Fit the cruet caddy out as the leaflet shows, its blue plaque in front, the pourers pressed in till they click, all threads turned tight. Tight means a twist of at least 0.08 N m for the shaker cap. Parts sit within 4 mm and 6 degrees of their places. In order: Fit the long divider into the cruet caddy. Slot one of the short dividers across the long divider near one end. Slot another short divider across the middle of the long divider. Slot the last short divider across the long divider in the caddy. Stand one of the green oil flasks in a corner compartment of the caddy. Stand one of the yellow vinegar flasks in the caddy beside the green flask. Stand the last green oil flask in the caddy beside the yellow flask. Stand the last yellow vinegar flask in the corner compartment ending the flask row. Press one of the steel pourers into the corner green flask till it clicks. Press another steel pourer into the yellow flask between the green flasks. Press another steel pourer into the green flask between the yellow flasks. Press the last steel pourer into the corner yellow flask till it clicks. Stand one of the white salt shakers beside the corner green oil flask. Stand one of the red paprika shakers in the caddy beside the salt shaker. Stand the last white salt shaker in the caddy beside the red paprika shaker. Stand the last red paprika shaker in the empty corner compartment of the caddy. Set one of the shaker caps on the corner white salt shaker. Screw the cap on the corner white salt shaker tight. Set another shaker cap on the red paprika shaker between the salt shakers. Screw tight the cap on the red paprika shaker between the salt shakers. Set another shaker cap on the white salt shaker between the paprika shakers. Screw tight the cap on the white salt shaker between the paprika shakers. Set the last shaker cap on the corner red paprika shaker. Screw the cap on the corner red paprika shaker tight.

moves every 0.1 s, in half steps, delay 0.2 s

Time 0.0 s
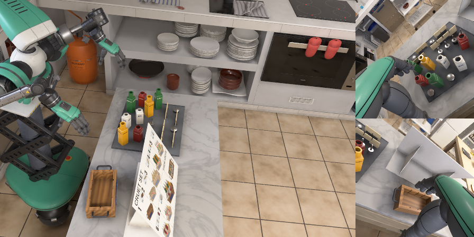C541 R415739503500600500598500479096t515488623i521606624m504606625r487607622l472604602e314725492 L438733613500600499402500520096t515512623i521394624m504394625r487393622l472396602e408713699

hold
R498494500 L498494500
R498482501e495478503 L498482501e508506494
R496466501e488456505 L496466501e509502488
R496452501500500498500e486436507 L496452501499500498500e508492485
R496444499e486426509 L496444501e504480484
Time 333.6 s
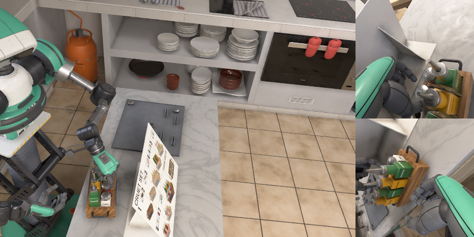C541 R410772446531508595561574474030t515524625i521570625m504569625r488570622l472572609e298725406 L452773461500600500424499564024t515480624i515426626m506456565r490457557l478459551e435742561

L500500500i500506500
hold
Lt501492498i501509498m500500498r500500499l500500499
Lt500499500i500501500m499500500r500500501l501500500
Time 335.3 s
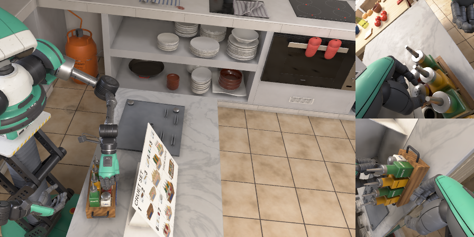C541 R410772446531508595561574474030t515524625i521570625m504569625r488570622l472572609e298725406 L452775461501600501502499600011t516472624i515435625m506456574r490460566l479461559e439735566

Lt498500500
hold
hold
L502494500t498502500i500498500
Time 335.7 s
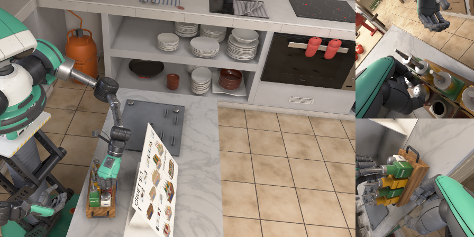C541 R410772446531508595561574474030t515524625i521570625m504569625r488570622l472572609e298725406 L452775461501600500537500593012t516473625i515435625m506456574r490460566l479461559e439734562

L504484501502492500500
L504486501502456500500
L500494500500416500500t501500499e488532534
L498498501498388500500e475554527
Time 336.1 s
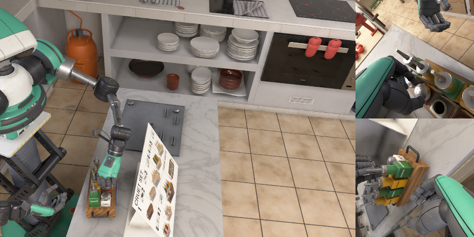C541 R410772446531508595561574474030t515524625i521570625m504569625r488570622l472572609e298725406 L453774461501600500536500593014t514474625i515433625m506456574r490460566l479461559e440734562

L498496500498380500500t501497500i500501500
L500496498500378498500t501496500i501503500
L501498496500384498500t500500501i500501500
L500508498499420498500t500497499i500503499
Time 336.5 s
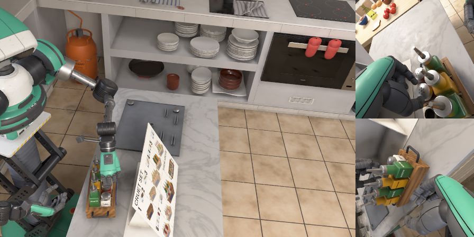C541 R410772446531508595561574474030t515524625i521570625m504569625r488570622l472572609e298725406 L453773462499600501470499595014t515474624i515433625m506456574r490460566l479461559e436741567

L498520500500468498500t500501500i499500500
L498520501502534499500
L500510502502586499500t500501501
L503508503502612500500
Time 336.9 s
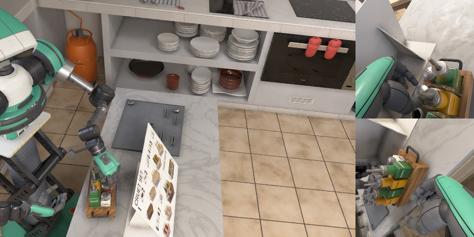C541 R410772445531508595561574474030t515524625i521570625m504569625r488570622l472572609e298725406 L453775461499600500424500565009t515471624i515436625m506456574r490460566l479461559e434745562

L504506501500618502500
L504506501500618502500t499501500
L504506501498616501500t499502500i500499500
L502498500498586501500t498504500i500498500
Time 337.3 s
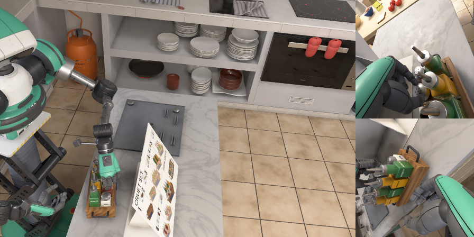C541 R410772446531508595561574474030t515524625i521570625m504569625r488570622l472572609e298725406 L452776461500600502480498598010t516471625i515434625m506456574r490460566l479461559e437740566

L502486500
L502484500498482501500t498503500
L500488500500428500500t500501500
L498496501500396500500t501499500
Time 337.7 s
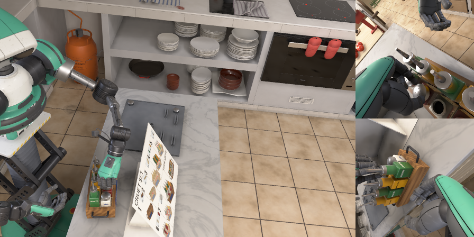C541 R410772446531508595561574474030t515524625i521570625m504569625r488570622l472572609e298725406 L453775461501600501536499593014t515474624i515433625m506456574r490460566l479461559e438737561

L498496500498386500500
L499498498498382500500t500498500i500501500
L500500498500380498500t501493499i501507499m500500499r500500499l500500499
L501504496500402498500t500498500i500501500m500501500r499500500l501500500
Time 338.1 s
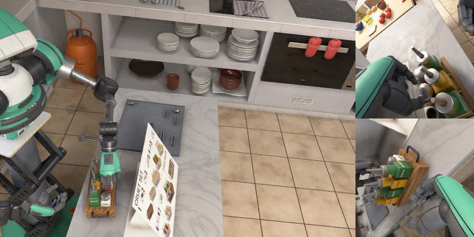C541 R410772446531508595561574474030t515524625i521570625m504569625r488570622l472572609e298725406 L453773462499600501477499597014t515474624i515433625m506456574r490460566l479461559e438739567

L500516498500446498500t501493498i501506498m500500499r500500499l500500499
L500520500500508498500t499502500i499498500m500500501r500500501l500500501
L500514502502568499500i499498501
L501512504502606500500
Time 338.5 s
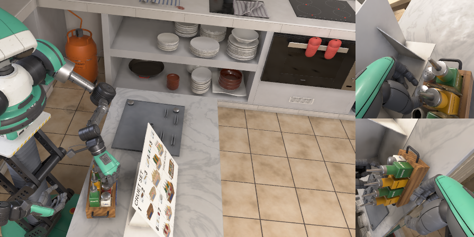C541 R410772445531508595561574474030t515524625i521570625m504569625r488570622l472572609e298725406 L453775461499600500424500565008t515470624i516436625m506457574r490460566l479461559e435743562

L503512503501618502500t500504502e520468529
L504508501500618502500e521462507
L504506501498614501500t499502501e513470479
L504502501498600501500t498504501i500499500
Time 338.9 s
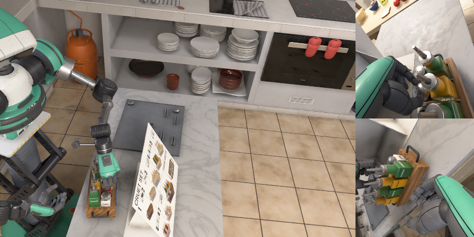C541 R410772446531508595561574474030t515524625i521570625m504569625r488570622l472572609e298725406 L452776461500600501473499596011t516471624i515434626m506457575r490460566l479461560e437739567

L502492500498562501500
L502484500498512501500t498504500i500499499
L500484500500452500500t500501499
L500492502500410500500t500499499i500499500e484538533
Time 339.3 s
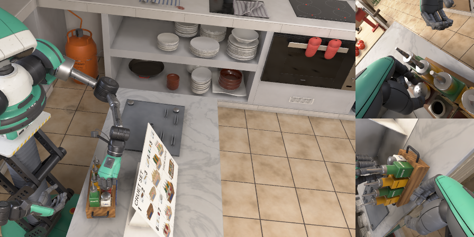C541 R410772446531508595561574474030t515524625i521570625m504569625r488570622l472572609e298725406 L453775461501600501535499594015t515475625i515433626m506457575r490460566l479461560e439734562

L496498501498386500500e474556523
L498498500498378500500t501496500i500501501
L501496496499376498500t501496499i501503499m500500499r500500499l500500499
L501500496500388498500t501490498i501509498m500500497r500500498l500500498
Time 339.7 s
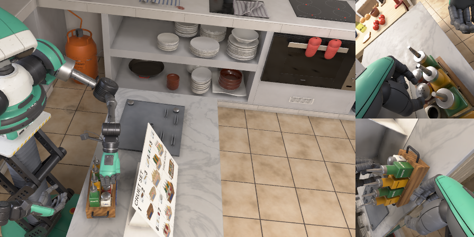C541 R410772446531508595561574474030t515524625i521570625m504569625r488570622l472572609e298725406 L453774462499600501487499599015t515475624i515432625m506456575r490460566l479461560e437740567

L500510498500428498500t500498500i500503500m500500499r500500499l501500500
L500520500500482498500t500495499i500505499m500500499r500500499l501500499
L500518502502546499500t499504501i499496501m500500502r500500501l500500501
L501512502502594500500
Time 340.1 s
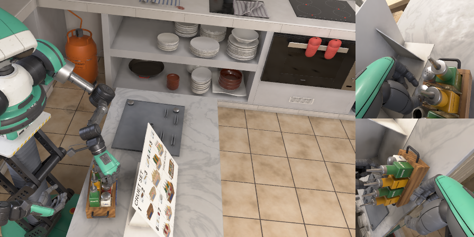C541 R410772446531508595561574474030t515524625i521570625m504569625r488570622l472572609e298725406 L453774461499600499425500566005t516468623i516439624m506456573r490460565l479461559e433745561

L503512503502616500500t500505502l500500501
L506510501500618500500
L504508501500618502500t499503501
L502504500498612501500t499503500i500498500
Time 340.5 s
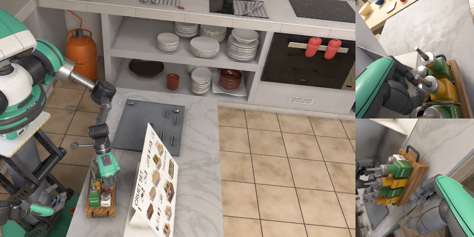C541 R410772446531508595562574474030t515524625i521570625m504569625r488570622l472572609e298725406 L452776461500600501465499594009t516470624i515435625m507456574r490460566l478461560e436742566

L500494500497578503500t498504500
L502484500498532501500t498503500i500498500
L500482500500470500500t499500500
L500490500500418500500t500498500
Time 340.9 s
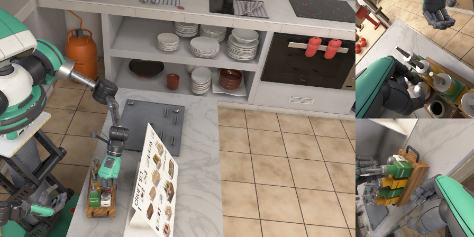C541 R410772446531508595561574474030t515524625i521570625m504569625r488570622l472572609e298725406 L453776461501600501534499594015t515475625i515433625m507456575r490460566l479461560e438738561

L498496501500390500500
L498498500498384500500t501497500i500501500
L499498498499384498500t501496499i500502500
L501500496499382498500t500498500i500501500
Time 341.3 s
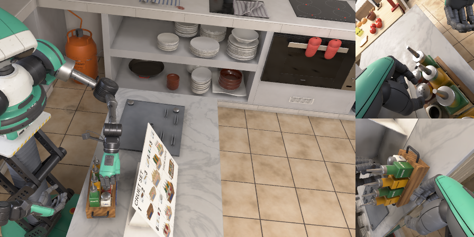C541 R410772446531508595561574474030t515524625i521570625m504569625r488570622l472572609e298725406 L453774462500600501492499600015t515474625i515432625m507456575r490460566l479461560e438738567

L500506498500410498500t500497499i500502499
L500518498t499500500i500501500
L500520502502522499500t500501500
L500512502502578500500t500501500
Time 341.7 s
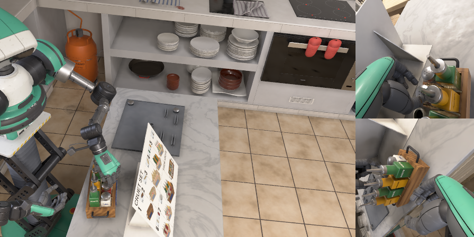C541 R410772446531508595561574474030t515524625i521570625m504569625r488570622l472572609e298725406 L453774461499600499427500568011t515471624i515434625m507456575r490460566l479461560e435743562

L501510504502610500500
L503508503500618502500t500501501e521464526
L504506501498616501500e520462501
L506506501498614501500
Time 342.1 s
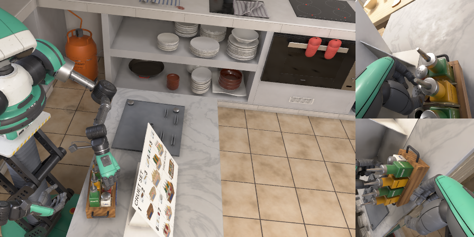C541 R410772446531508595562574474030t515524625i521570625m504569625r488570622l472572609e298725406 L452776461500600501457499590010t516471624i515434625m507456575r490460566l479461560e436741566

L504502501498594501500t498504500i499498500
L502490500498554501500t498505500
L502486499500500502500
L500486500500442500500t499501500e497512530
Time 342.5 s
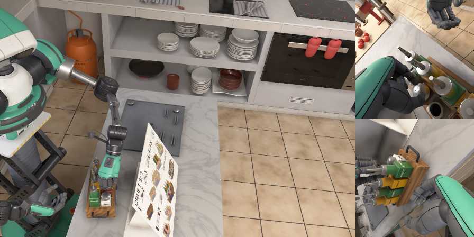C541 R410772446531508595561574474030t515524625i521570625m504569625r488570622l472572609e298725406 L453776461501600501529499596011t516472625i515434625m507456575r490460566l479461560e439735563

L498494501500402500500t500499500e479544534
L498496501498384500500e473554520
L500498498499378498500t501498500i501502500
L501498496499378498500t501494499i501506499m500500499r500500499l500500499
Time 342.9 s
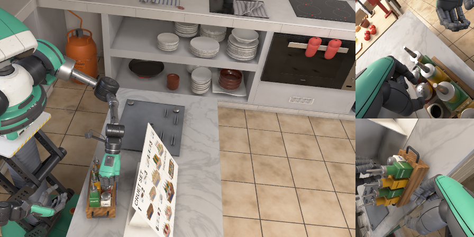C541 R410772446531508595561574474030t515524625i521570625m504569625r488570622l472572609e298725406 L453774461500600501503499600015t515475625i515432625m507456575r490460566l479461560e438738566

L499502496499394498500t500498500i500501500r500499500l501500500
L500512498500438498500t500495499i500505499r500500499l500500499
L500520500502494499500t500501500i500499500r500500501l500500501
L500516502502556499500t500501500i500499500m500500501
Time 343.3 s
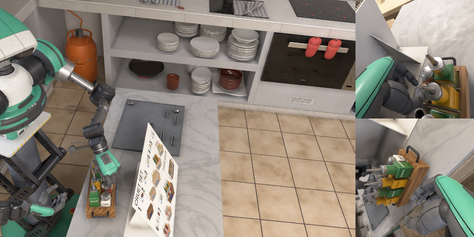C541 R410772446531508595561574474030t515524625i521570625m504569625r488570622l472572609e298725406 L453774461499600500430500572009t515471624i515436625m507456574r490460566l479461559e433745563

L499512504502598500500
L503510503500618500500t500502501
L506506501500620502500t499503501i500498500
L506506501500618502500t499498500i500503500m500500499r500500499l500500499
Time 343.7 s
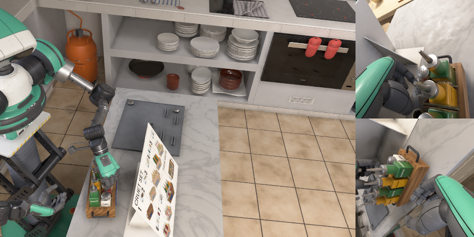C541 R409772446531508595562574474030t515524625i521570625m504569625r488570622l472572609e298725406 L452776461500600501450499587010t516471624i515435625m507456574r490460566l479461560e434744565

L502506500498608501500t499494499i501507499m500500497r500500497l500500497
L500506500498568501500l501500497
L500506500498530501500m500500497r500500497
Lt499496499i500503499m500500497r500500497l501499498
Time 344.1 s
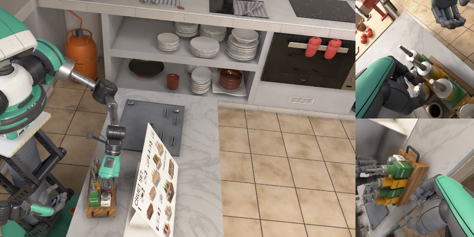C541 R410772446531508595561574474030t515524625i521570625m504569625r488570622l472572609e298725406 L453776461501600501525499597010t516471624i515436625m507456573r490460565l478461559e437738563

Lt499497499i500501499m500500497r500500497l500500498
Lt499499500
L502500499i500501500r500499500
L502488499500498500500t500500501i500501500m500500502r500500502l500500501
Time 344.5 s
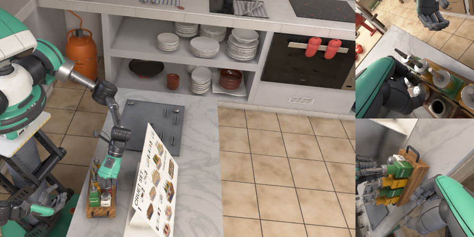C541 R410772446531508595561574474030t515524625i521570625m504569625r488570622l472572609e298725406 L453776461501600500538500593009t516471624i516436625m507456570r490460562l479460556e437738561

L502484499500472500500t500501500i500499500m500500502
L502488500500430500500t500502500i500498500
L498496501500398500500i500497501m500500502r500500502l500500502
L498498501500386500500t499501500
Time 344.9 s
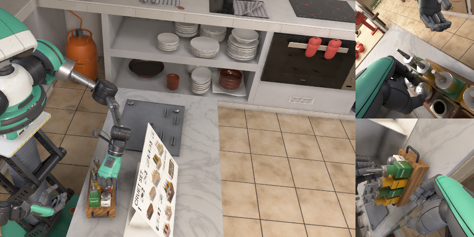C541 R410772446531508595561574474030t515524625i521570625m504569625r488570622l472572609e298725406 L453774461501600500532499595010t516471625i516436625m507456570r490460562l479461556e438738562

L499498498499382498500t499498500i499500500m499500503r500500503l500500503
L499498496499380498500t499499500
L499504496499400498500
L500514498500442498500m500500501
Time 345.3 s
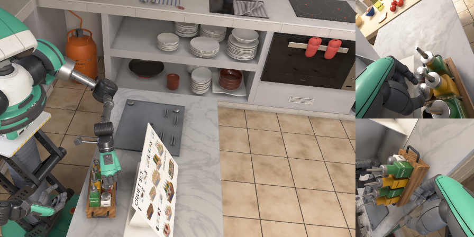C541 R410772446531508595561574474030t515524625i521570625m504569625r488570622l472572609e298725406 L453774462499600501460499592012t516473624i516433626m507456572r490460565l478461558e436741567

L500520502502502499500e500500502
L500516502502562500500e512484534
L501510504502602500500
L503510505501618502500
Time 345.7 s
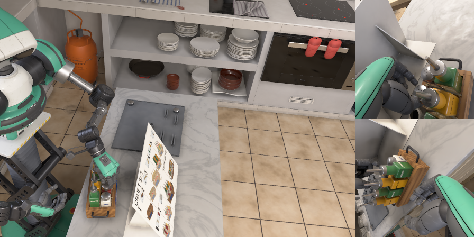C541 R410772445531508595561574474030t515524625i521570625m504569625r488570622l472572609e298725406 L453776461500600500426500567011t515472624i515434625m506457574r490460566l478461560e434744562

L504508501500618502500e519466507
L504506501498614501500t499499500i501503500
L504502501498604501500t499498500
L502492500498566501500t500499500i500501500
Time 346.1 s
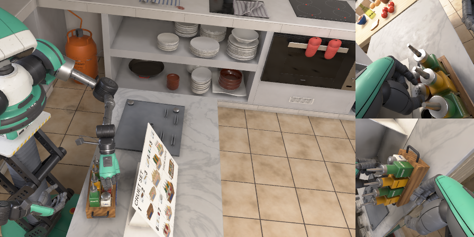C541 R410772446531508595561574474030t515524625i521570625m504569625r488570622l472572609e298725406 L452776461500600502490498599011t516472624i515434625m506457574r490460566l478461560e438738567

L500484498498518501500t500501500i499499500
L500486500500458500500
L500492500500414500500e491524537
L498498501500390500500t499501500i500499500e484532531
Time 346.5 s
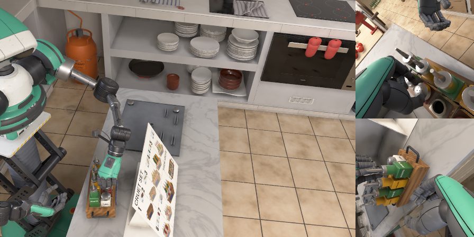C541 R410772445531508595561574474030t515524625i521570625m504569625r488570622l472572609e298725406 L453775461501600500535499594011t516471624i515434625m506457574r490460566l478461560e439735562

L498498500498384500500t499500500i500501500
L500498498499380498500t499499500
L501500496499384498500
L501508496500420498500
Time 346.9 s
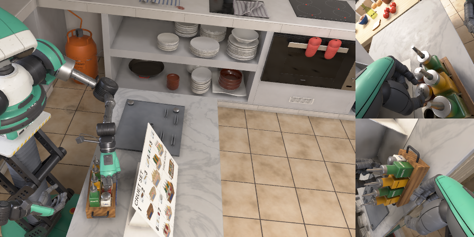C541 R410772446531508595562574474030t515524625i521570625m504569625r488570622l472572609e298725406 L453774462500600501470499595012t516473624i515433626m506456574r490460566l478461560e437739567

L500518500500468498500
L500520502502534500500
L500512502502586500500
L501510502502612500500
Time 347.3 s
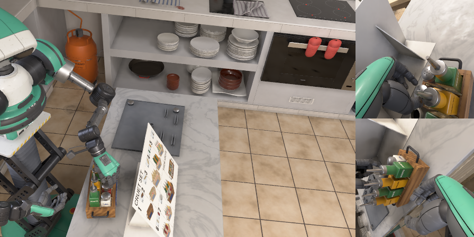C541 R410772445531508595561574474030t515524625i521570625m504569625r488570622l472572609e298725406 L453776461500600500424500565011t515472624i515434626m506457574r490460566l478461560e434743562

L503508503500618500500e522464520
L504508501500616502500e520464494
L506506501500614502500t498502501
L502498500497586503500t498504501i500499500
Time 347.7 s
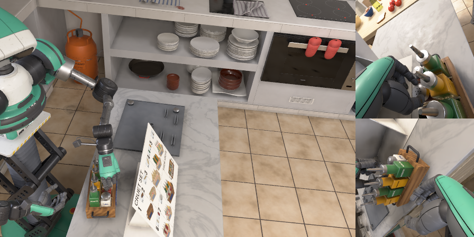C541 R410772446531508595562574474030t515524625i521570625m504569625r488570622l472572609e298725406 L452776461500600501480499598011t516471624i515434626m506457574r490460566l478461560e437739567

L502488500497546503500
L502484500498486501500t498503500i500499499
L500488500500432500500t499500500e494518534
L498498501500396498500t500499500e478548534
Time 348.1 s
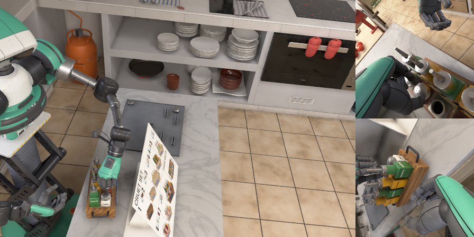C541 R410772446531508595561574474030t515524625i521570625m504569625r488570622l472572609e298725406 L453776461500600501536499593014t515474625i515433626m506457574r490460566l478461560e439735562

L498498500500382498500i500500501
L499496498499378498500t501497499i500498500
L501496496499378498500t501492498i500504499m500500499r500500499l501500499
L501504496499402498500t501498500i500502500m499500500r499500500l501500500
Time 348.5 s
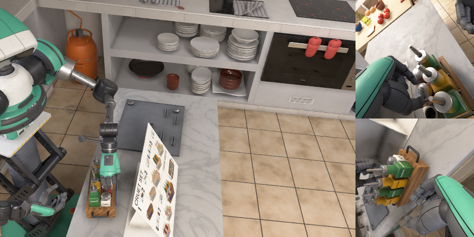C541 R410772446531508595561574474030t515524625i521570625m504569625r488570622l472572609e298725406 L453775462500600501478499598014t514474625i515433625m506456574r490460566l478461560e436741567

L500516498500446498500t500497500i500503500m500500499
L498520500502508499500t501493498i501508498m500500498r500499498l500500498
L500514502502568500500t500502500i499500500m500500501r500499500l500501500
L503512505502606500500i499498501r500500501l500500501
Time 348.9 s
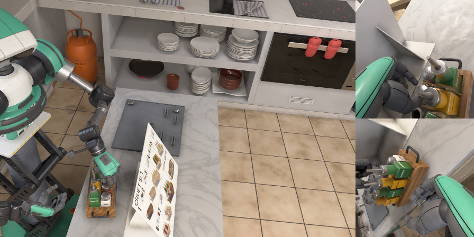C541 R410772445531508595561574474030t515524625i521570625m504569625r488570622l472572609e298725406 L453776461499600500424500565009t515470624i515434625m506457574r490460566l479461559e433745561

L505512503500618500500t500505501
L504510501500618502500
L504508501500618502500t499503501
L502502500498602501500t498504501i500497500
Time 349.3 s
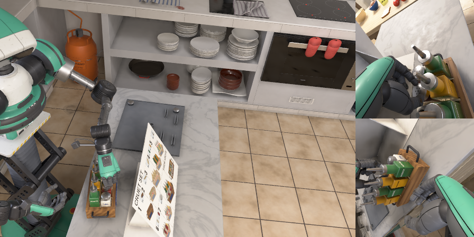C541 R410772446531508595561574474030t515524625i521570625m504569625r488570622l472572609e298725406 L452776461500600501472499596010t516471624i515435625m506457574r490460566l479461560e436742567

L502490500498562501500t498504501
L502484500498506501500i500497500
L500486500500446500500t499500500i500499500
L500494502500406500500t500498499
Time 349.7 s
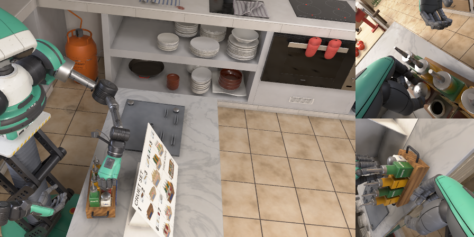C541 R410772446531508595561574474030t515524625i521570625m504569625r488570622l472572609e298725406 L453776461501600501536499593015t515475625i515433625m506456575r490460566l479461560e438737561

L498496500500388500500i500501500
L499498498499384498500t501496500i500503500
L499498498499380498500t500494499i500504499m500500499r500500499l500500499
L500502498499388498500t500498500i499502500
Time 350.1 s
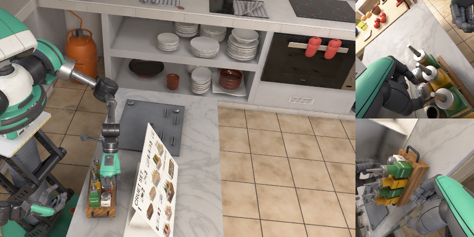C541 R410772446531508595561574474030t515524625i521570625m504569625r488570622l472572609e298725406 L453774462499600501485499599015t515474624i515432625m506456575r490460566l479461560e437739567

L500510498500428498500t500496499i500505499
L498520500502482499500t500502500i500500501l501500500
L500516500502546499500i500499500r500500501
L500512502502594500500
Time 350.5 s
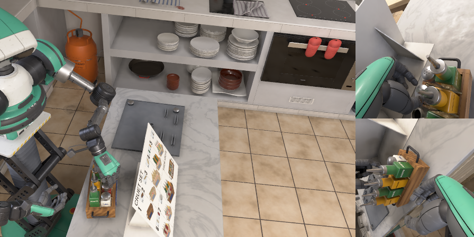C541 R410772446531508595561574474030t515524625i521570625m504569625r488570622l472572609e298725406 L453775461499600500425500566009t515470624i515436625m506457574r490460566l478461559e434743562

L503510503500616500500t501502501
L503508503500618502500e521464515
L503508503500616502500t499499500i500503499r500500499e517466488
L504506501500610502500t499496499i501505499m500500499l500500499
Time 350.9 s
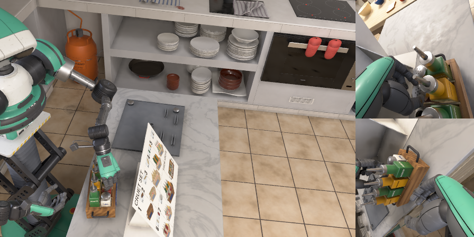C541 R410772446531508595562574474030t515524625i521570625m504569625r488570622l472572609e298725406 L452777461500600501465499594011t516471624i515435625m506456574r490460566l479461559e436741567

L504498501498578501500t499499500i500502500
L502486500t500501500i500499500m500500501r500500501l500500501
L502486500498474501500t500501500m500500501r500500501l500500501
L500490500500424500500i500498500e490526533
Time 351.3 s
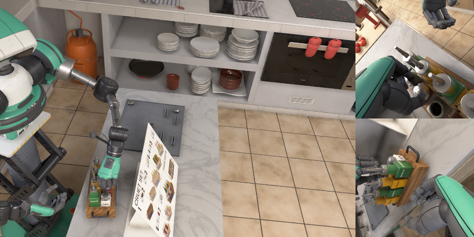C541 R410772446531508595561574474030t515524625i521570625m504569625r488570622l472572609e298725406 L452776461501600501533499594010t517471624i516436625m506456573r490460565l479461559e439735562

L498498501500392500500t499501500e475552529
L498496500498382500500
L500496498499378498500t499499500i500501500r500500499
L501498496500378498500t499501500i499499500
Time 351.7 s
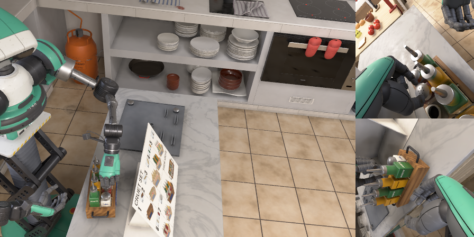C541 R410772446531508595561574474030t515524625i521570625m504569625r488570622l472572609e298725406 L453775462500600501495499600011t516472624i516434625m506456574r490460566l479461560e437739566

L501506496500410498500t500498500i500501500
L500518498t500492498i500507498m500500498r500499498l500500498
L500520502502522499500t501487497i502512497m500500497r500500497l501500497
L500514502502576500500t499502501i499498501m500500501r500500501l500500501
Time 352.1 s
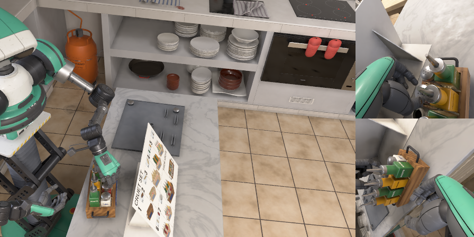C541 R410772446531508595561574474030t515524625i521570625m504569625r488570622l472572609e298725406 L453775461499600500427499568011t515472624i515434625m506456574r490460566l479461560e433745562

L503512503500610500500m500500502l500500502
L503514503500618502500t499505501i498493502
L504512501500618502500t499505501
L504508501500618502500i500499500
